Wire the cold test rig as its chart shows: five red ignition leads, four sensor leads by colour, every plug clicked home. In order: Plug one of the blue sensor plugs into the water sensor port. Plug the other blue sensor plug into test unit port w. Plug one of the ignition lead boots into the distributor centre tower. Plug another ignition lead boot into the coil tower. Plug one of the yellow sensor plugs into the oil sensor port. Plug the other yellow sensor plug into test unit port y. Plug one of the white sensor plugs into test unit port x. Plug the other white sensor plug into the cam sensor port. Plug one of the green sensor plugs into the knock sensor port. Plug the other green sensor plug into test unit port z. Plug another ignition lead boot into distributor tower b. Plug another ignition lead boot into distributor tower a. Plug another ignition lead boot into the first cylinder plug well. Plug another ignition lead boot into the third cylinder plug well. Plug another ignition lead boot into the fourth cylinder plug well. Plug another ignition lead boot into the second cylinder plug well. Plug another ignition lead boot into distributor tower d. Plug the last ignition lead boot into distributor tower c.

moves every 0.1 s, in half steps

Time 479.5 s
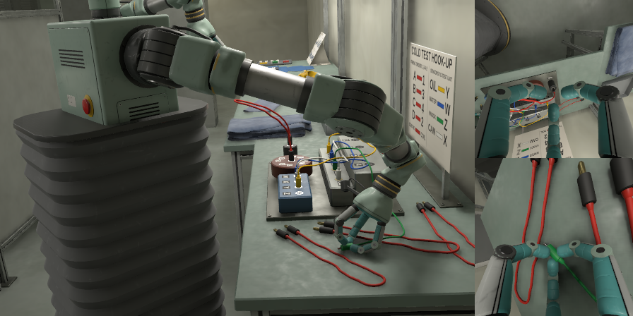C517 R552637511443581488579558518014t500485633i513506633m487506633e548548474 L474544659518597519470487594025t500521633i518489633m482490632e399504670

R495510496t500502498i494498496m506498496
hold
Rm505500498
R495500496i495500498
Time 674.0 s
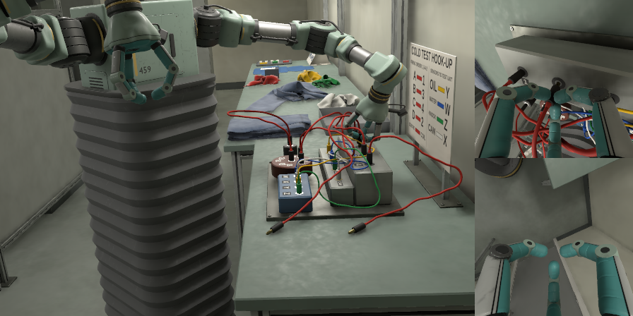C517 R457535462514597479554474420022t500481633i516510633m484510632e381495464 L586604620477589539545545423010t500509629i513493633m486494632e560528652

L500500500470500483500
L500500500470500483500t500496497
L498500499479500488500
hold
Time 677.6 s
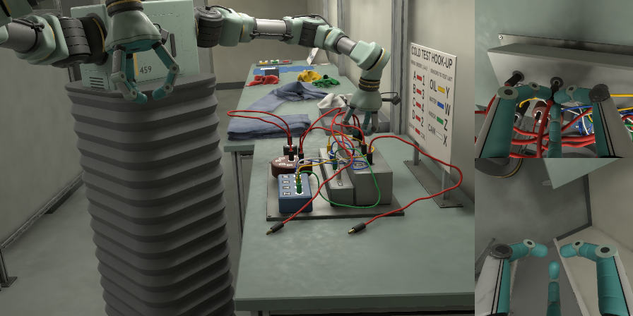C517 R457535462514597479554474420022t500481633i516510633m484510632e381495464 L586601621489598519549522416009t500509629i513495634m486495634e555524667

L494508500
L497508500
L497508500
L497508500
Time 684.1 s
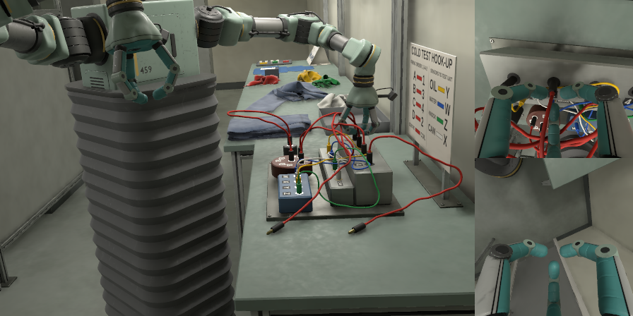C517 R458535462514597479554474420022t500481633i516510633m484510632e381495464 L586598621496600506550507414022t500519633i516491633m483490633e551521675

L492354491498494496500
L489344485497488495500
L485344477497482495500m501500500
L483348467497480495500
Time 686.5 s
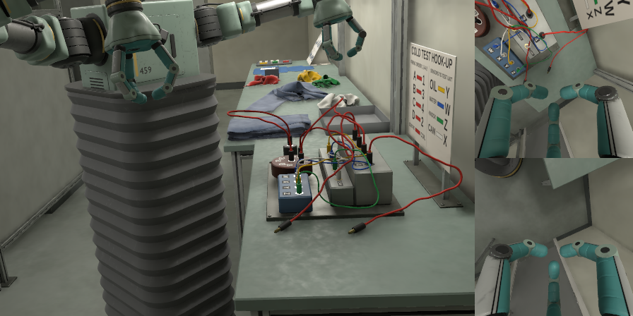C517 R457535462514597479554474420022t500481633i516510633m484510632e381495464 L562536563521597485597478491022t500519633i516491633m483490633e563497638

hold
hold
hold
L499498504
hold
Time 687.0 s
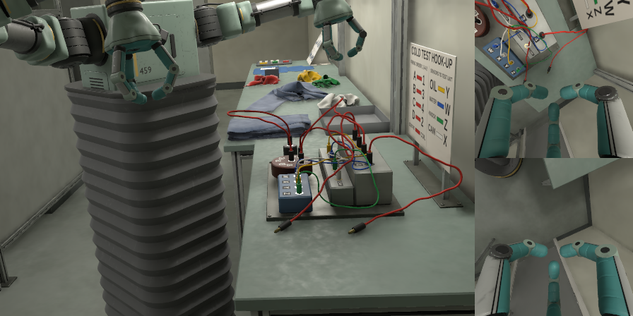C517 R457535462514597479554474420022t500481633i516510633m484510632e381495464 L562536563521597485597478491022t500519633i516491633m483490633e563497638

hold
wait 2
B500500501
B500499505
B500497512
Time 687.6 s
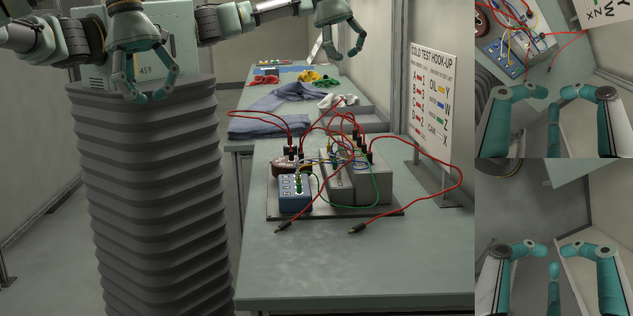C517 R458535462515597479554474420022t500481633i516510633m484510632e382495464 L562536563521597485597478492022t500519633i516491633m483490633e563497639

B499495520
B499493526
B499491532
B499490539
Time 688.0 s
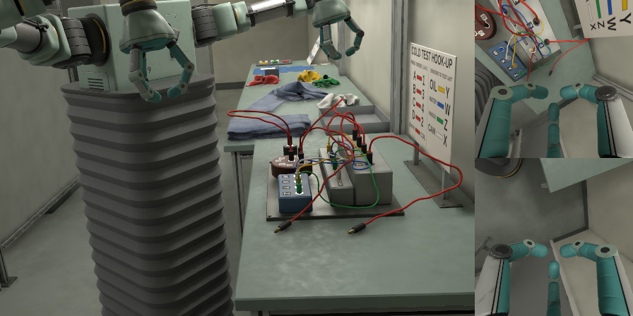C517 R465535463516597480560474424022t500481633i516510633m484510632e389495459 L562536571522597486597478498022t500519633i516491633m483490633e558497647

B499489546
B499487551
B499485556
B499484562
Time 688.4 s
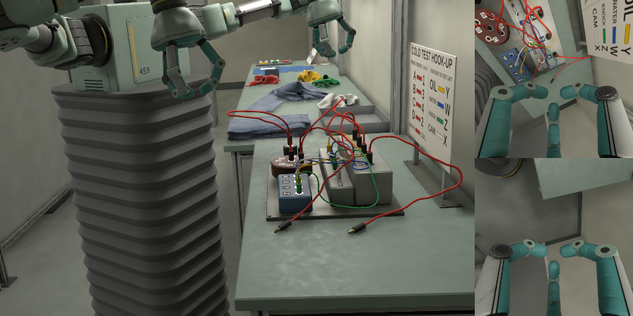C517 R480535466518597482570474433022t500481633i516510633m484510632e404495452 L561536587524597489597478512022t500519633i516491633m483490633e546497661

B499483567
B499482572
B499480576
B499479580
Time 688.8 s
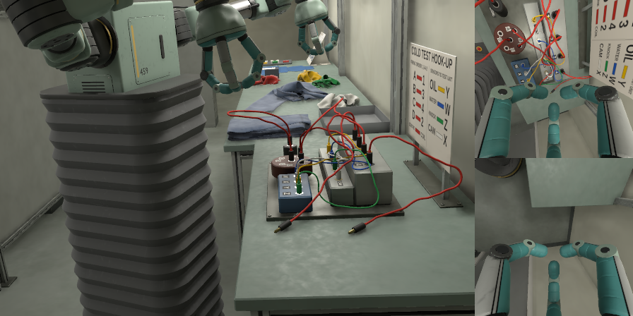C517 R499535474522597486581474448022t500481633i516510633m484510632e428495445 L555536608525597494593478530022t500519633i516491633m483490633e526497678

B499479583
B499479586
B499478588
B499477590
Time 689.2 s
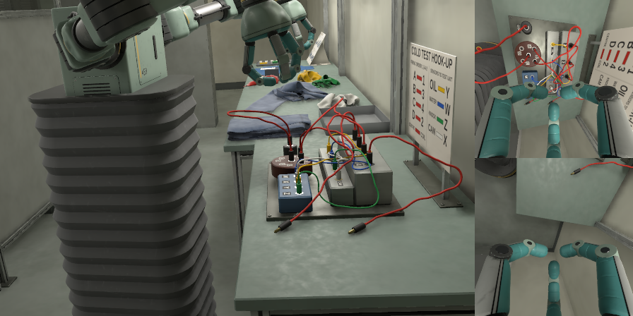C517 R520535488524597492591474469022t500481633i516510633m484510632e458495444 L543536632526597500583478551022t500519633i516491633m483490633e497497693

B499476591
B499476592
B499476592
B499477592
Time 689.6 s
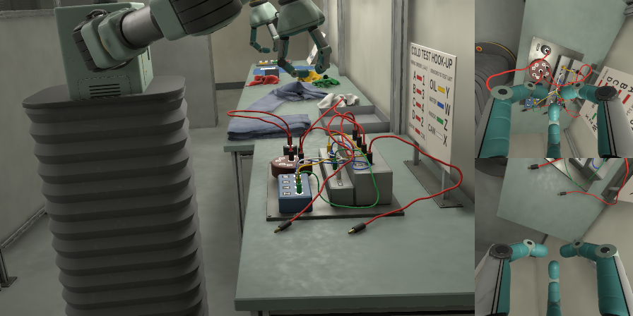C517 R538535508525597498596474493022t500481633i516510633m484510632e489495450 L523536653525597507567478571022t500519633i516491633m483490633e464497701

B499477592
B499477591
B499477589
B499478586
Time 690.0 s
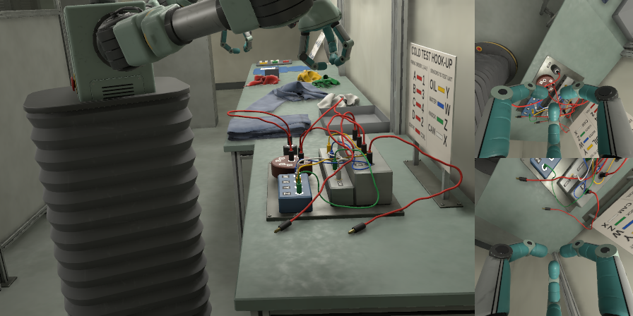C517 R550535533525597505595474517022t500481633i516510633m484510632e518495464 L499536669523597513547478585022t500519633i516491633m483490633e430497700

B499478583
B499479580
B499480577
B499482572
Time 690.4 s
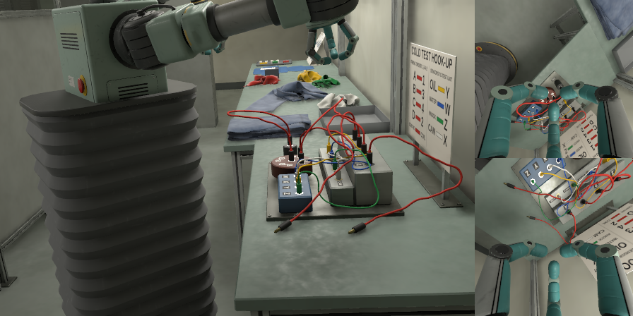C517 R555535553524597510590474536022t500481633i516510633m484510632e540495482 L478536677520597517529478593022t500519633i516491633m483490633e401497693

B499483568
B499484563
B499485558
B499486552
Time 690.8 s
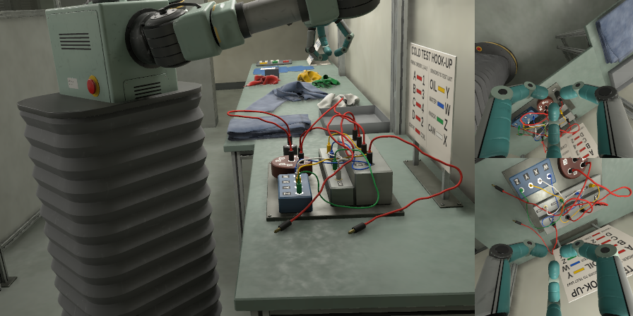C517 R556535576521597514580474554022t500481633i516510633m484510632e554495500 L455536681516597521509478597022t500519633i516491633m483490633e379497682

B499488546
B499490540
B499492534
B499493528
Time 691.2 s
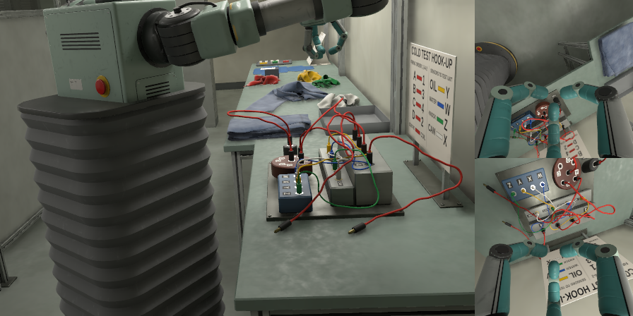C517 R555535588519597517574474563022t500481633i516510633m484510632e561495512 L442536680513597523498478597022t500519633i516491633m483490633e366497673

B499495521
B500496514
B500498507
hold
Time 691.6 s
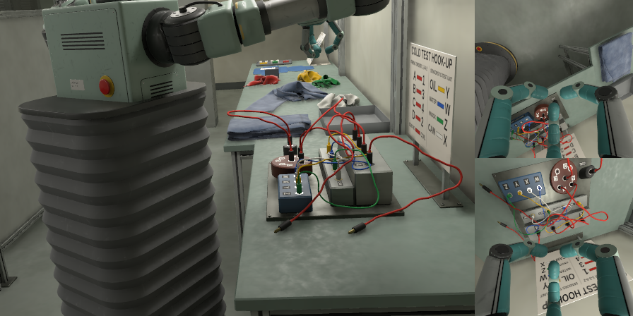C517 R553535593519597518571474566022t500481633i516510633m484510632e563495517 L437536680512597523493478597022t500519633i516491633m483490633e362497669

hold
hold
R494476492499500504500t500498500i502501500m498501500
R490456481496500507500
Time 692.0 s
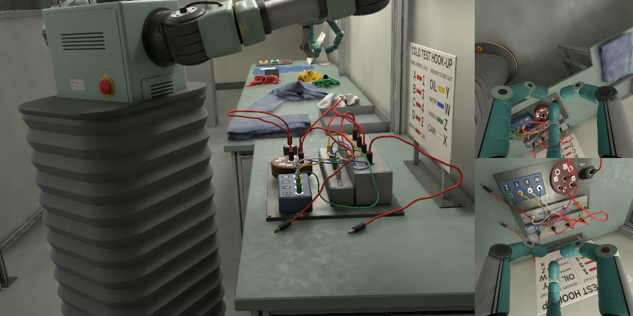C517 R553534592518597517571475566024t500480633i517510633m483510632e563495517 L437536680512597523493478597022t500519633i516491633m483490633e362497669

R477440449492502519500
R462444415487502528500
R448468388483504535500
R440502373482502537500
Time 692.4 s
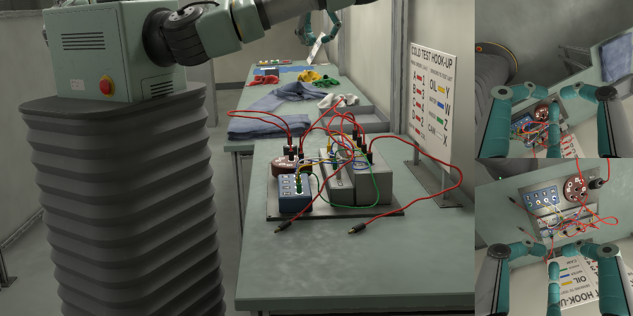C517 R548527582506599512574488566026t500479633i518511633m482511632e562489510 L437536680512597523493478597022t500519633i516491633m483490633e362497669

R440540373482502537500
R443570378483502535500
R450596389484502531500
R453612400485502530500
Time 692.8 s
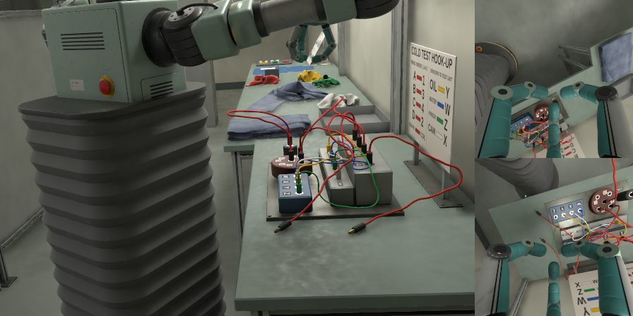C517 R538538560485599502575510565026t500479633i518511633m482511632e560496494 L437536680512597523493478597022t500519633i516491633m483490633e362497669

R457626411486502525500
R461634422489502522500
R466642432490502518500
R470648440491502516500
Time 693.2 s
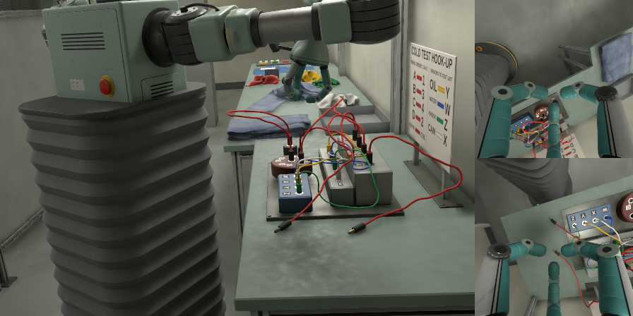C517 R532560548473596495574523563026t500479633i518511633m482511632e558507482 L437536680512597523493478597022t500519633i516491633m483490633e362497669

R475652450493502515500
R478654458494500513500
R483656465495500512500
R486658470495500509500
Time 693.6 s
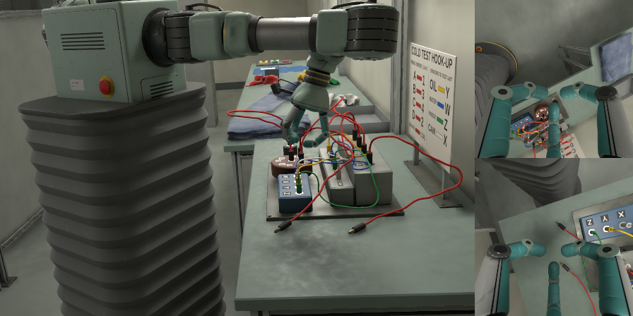C517 R529585541465593492572532562026t500479633i518511633m482511632e556515477 L437536680512597523493478597022t500519633i516491633m483490633e362497669

R489660475495502509500
R490660481496500507500
R492660485498500506500
R493656489499500504500
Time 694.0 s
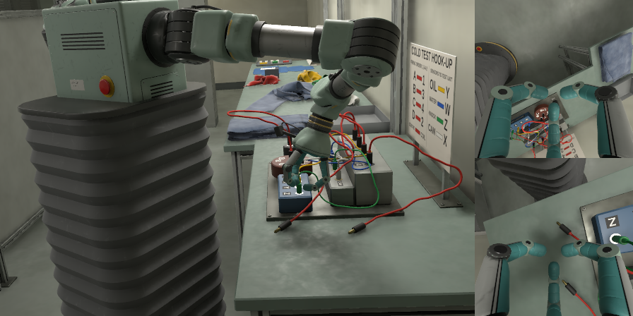C517 R527612538461591489570537561026t500479633i518511633m482511632e557522482 L437536680512597523493478597022t500519633i516491633m483490633e362497669

R496634492
R497602495
R498560496
hold
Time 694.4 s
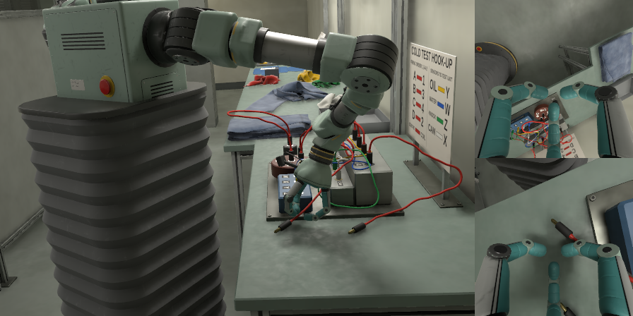C517 R527628537460591489570538561026t500479633i518511633m482511632e558530489 L437536680512597523493478597022t500519633i516491633m483490633e362497669

hold
hold
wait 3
R499498502
hold
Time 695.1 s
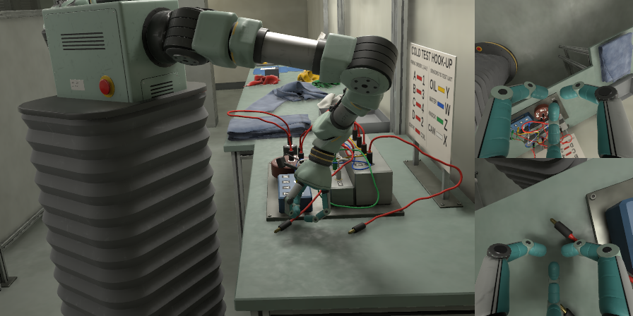C517 R527629537460591489570538561026t500479633i518511633m482511632e558531489 L437536680512597523493478597022t500519633i516491633m483490633e362497669

R499498502
hold
hold
R490502502505488488500t500494500i506503500m495503500e504500511
R482506506511478478500e504502514
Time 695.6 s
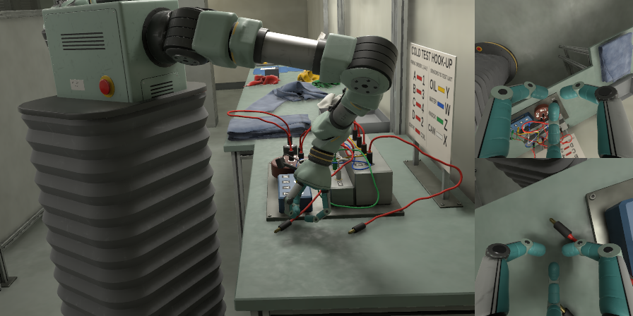C517 R527629538463592489569535563032t500476633i520512633m480512632e559531489 L437536680512597523493478597022t500519633i516491633m483490633e362497669

R473508511515468470500
R471508512517466467500i502501500
R470508511517464465500
R470508511517464465500
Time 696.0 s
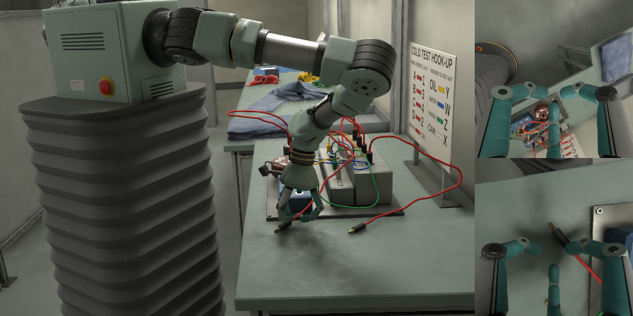C517 R524631539479598492562519576038t500473633i524513633m477513632e559533492 L437536680512597523493478597022t500519633i516491633m483490633e362497669

R470508511518464466500
R473510511517466467500
R481520507512476476500
R489528504
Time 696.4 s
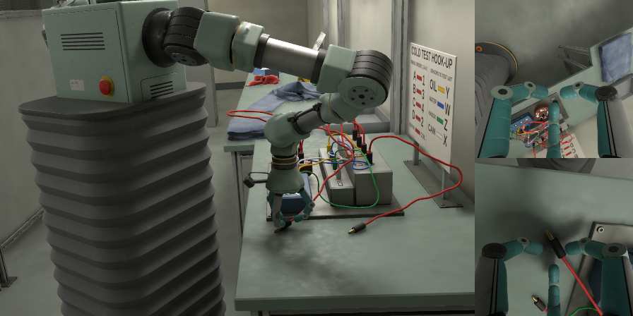C517 R520633541498600499548502588038t500473633i524514633m477513632e558538495 L437536680512597523493478597022t500519633i516491633m483490633e362497669

R496530502
R497524500t500505500i496498500m503498500
R496514502t500513500i489494500m510494500
R495506503m510494500
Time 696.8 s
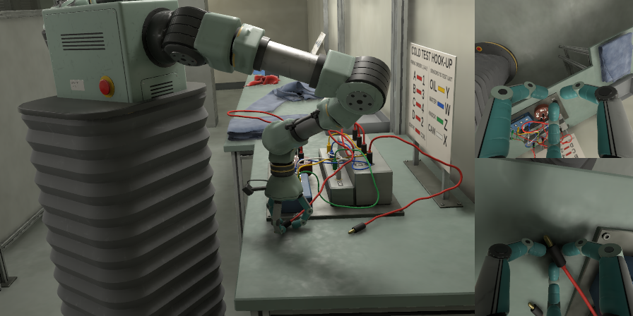C517 R520637542500600500547500588030t500478633i520512633m480512633e558541496 L437536680512597523493478597022t500519633i516491633m483490633e362497669

R495502506t500510500i490494500m510494500
R494502508t500497500i499499499m501500500
Rt500500497i494495494m504499496
R496500505t500504495i489493490m508497493
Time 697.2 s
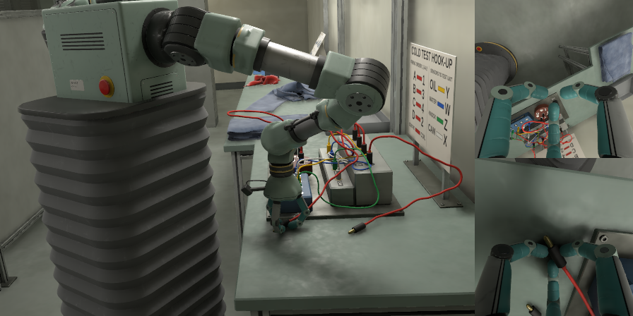C517 R519638543500600500547500588019t500482632i516509633m486507632e558542498 L437536680512597523493478597022t500519633i516491633m483490633e362497669

R497488500t500507495i486492490m511496492
R500478497500498500500i487492491m510497494
R510472485500488500500t500503498i491494495m505501498
R522474471500478500500t500503498m504501499
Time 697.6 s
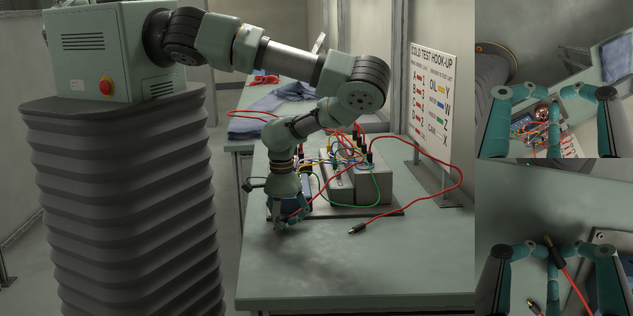C517 R520635542500600500544500590017t500483631i516509632m487505630e558541497 L437536680512597523493478597022t500519633i516491633m483490633e362497669

R532482459500470500500
R539490451500468500500i491494494m505501498
R541502448500468500500
R540510450500468500500
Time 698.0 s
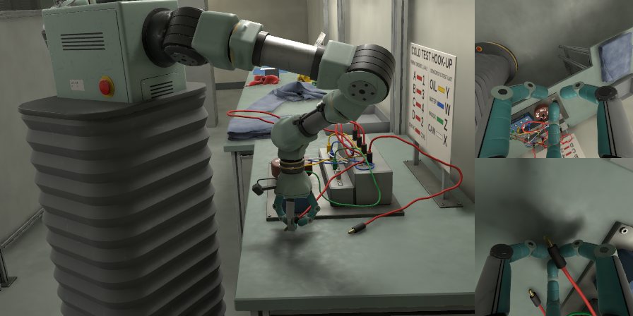C517 R526634535500600500528500596017t500483631i516508632m487506631e557535488 L437536680512597523493478597022t500519633i516491633m483490633e362497669

R531516461500474500500
R520520473500480500500t500503498i493495495m504501498
R509514487500488500500t500501500i497498499m501500500
Rt500499500i501500500m499500500
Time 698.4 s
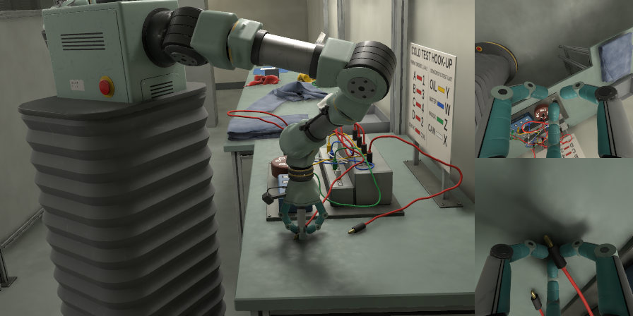C517 R529637531500600500517500599018t500482632i516509633m486506631e556533484 L437536680512597523493478597022t500519633i516491633m483490633e362497669

Rt500498500i502501500m498501500
Rt500496500i502501500m497502500
Rt500495500i503502499m496503500
Rt500494501i505503500m494505501
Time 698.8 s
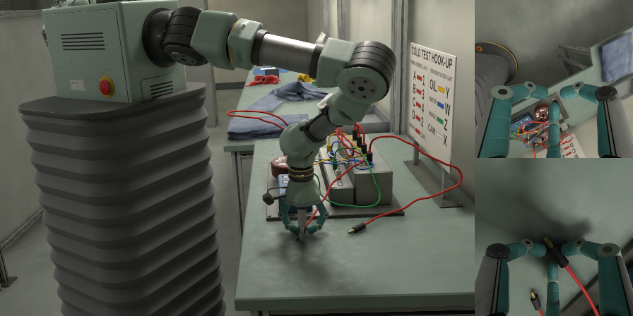C517 R529637531500600500516500599026t500478632i519510633m483508631e556533484 L437536680512597523493478597022t500519633i516491633m483490633e362497669

Ri504503500m494505502
R498498499m496504501
hold
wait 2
R498494499
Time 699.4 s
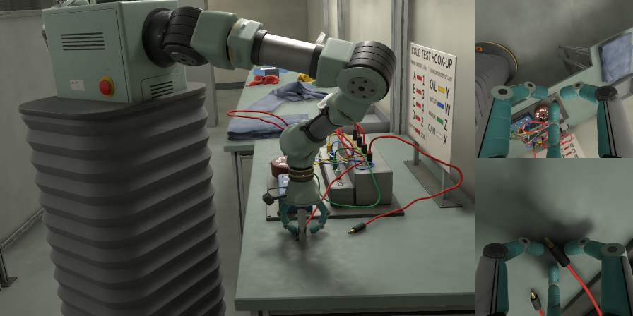C517 R529637531500600500516500599036t500474632i523513633m478512632e556533484 L437536680512597523493478597022t500519633i516491633m483490633e362497669

R498478499
R498458499t500505500i496498499m503499500
R498442499499502502500t500503499i497499498m502499499
R500432500495506503500t500505498i493496496m506497497
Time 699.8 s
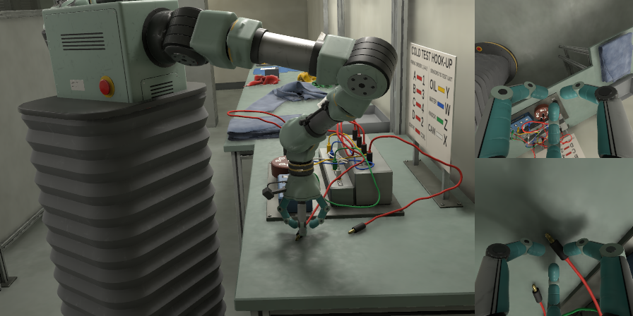C517 R529633531500600500517500599031t500477632i520512632m479512632e556530482 L437536680512597523493478597022t500519633i516491633m483490633e362497669

R509416505485516511500t500499500i499499500m501500500
R516404509474526518500t500502499i496497499m504498499
R524412512464536524500t500500501i500500502m500500502
R527432515457540526500t500502499i497499499m503498499e526476556
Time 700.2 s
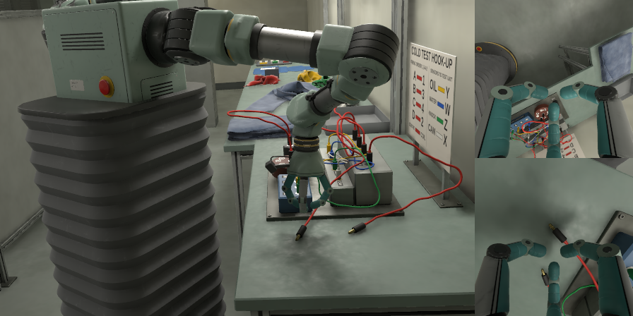C517 R532619531492599489528513595024t500479631i517509631m483510631e556525481 L437536680512597523493478597022t500519633i516491633m483490633e362497669

R531466519451542527500t500499501i501501501m499501501e533492585
R533496520448544524500t500500501i501501501e533510604
R531534519448542521500e528530618
R525562516450538518500m499500501
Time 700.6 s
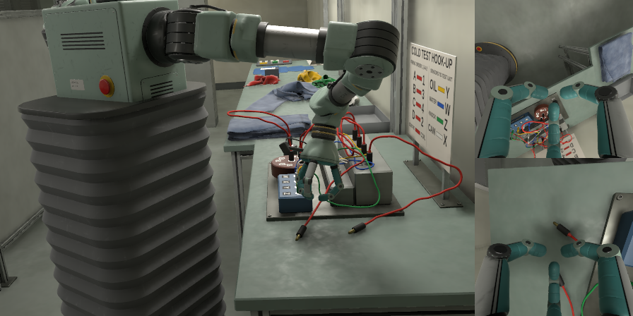C517 R537616534473590467545542579026t500479632i518510632m482511632e561525495 L437536680512597523493478597022t500519633i516491633m483490633e362497669

R518576510460528513500
R509572505474518506500
R503550500
R498524499494504500500
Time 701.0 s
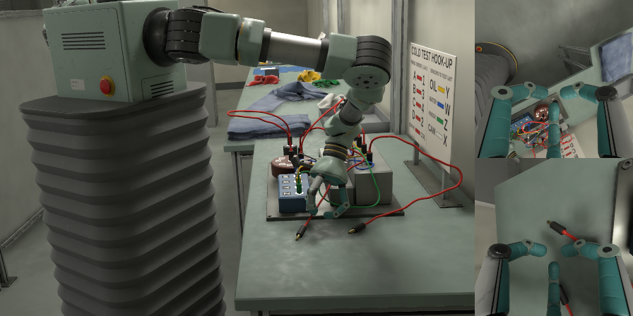C517 R539628535463581455551558563026t500479633i518510632m482511632e562533509 L437536680512597523493478597022t500519633i516491633m483490633e362497669

hold
R498498499500500500500
R498498499
hold
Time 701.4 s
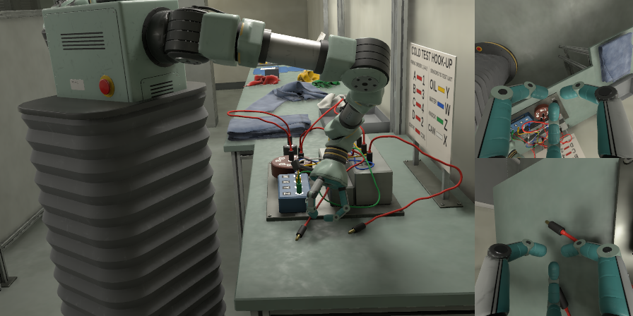C517 R539629535463581454551559562026t500479633i518510632m482511632e562533510 L437536680512597523493478597022t500519633i516491633m483490633e362497669

R488502498501494498500
R468510494501486498500
R450518491504478498500
R437524491504474498500
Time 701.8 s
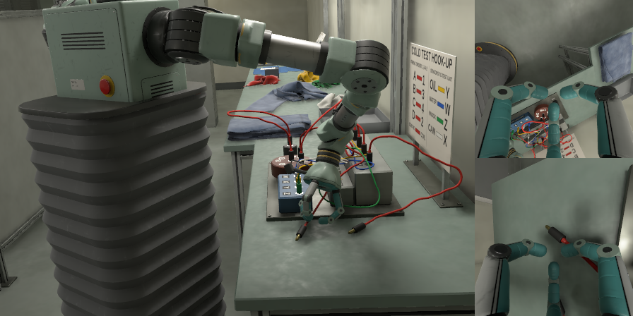C517 R535630534466581453548558566026t500479633i518510632m482511632e562534510 L437536680512597523493478597022t500519633i516491633m483490633e362497669

R444526492504476498500
R462526492501484498500
R481524494
R492518494
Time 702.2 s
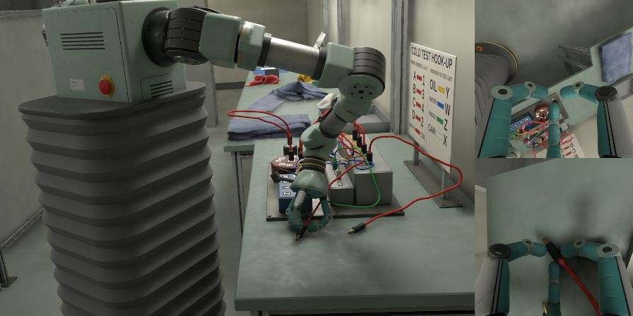C517 R529635533472582451541557571026t500479633i518510632m482511632e561538513 L437536680512597523493478597022t500519633i516491633m483490633e362497669

R498512496t500505500i496498500m504498500
R500506497
R498504499t500505500i496497500m504498500
R498504499t500499500i496497500m504497500
